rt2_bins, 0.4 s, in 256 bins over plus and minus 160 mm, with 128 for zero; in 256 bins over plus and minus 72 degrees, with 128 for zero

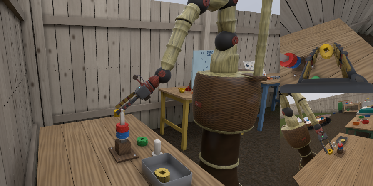R 698 27 163, 74 -24 -63, -32 -95 0, 53. Camera 937 979 474, -33 -92 -22, -94 34 0

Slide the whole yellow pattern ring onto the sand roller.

0 134 172 184 128 128 129 174
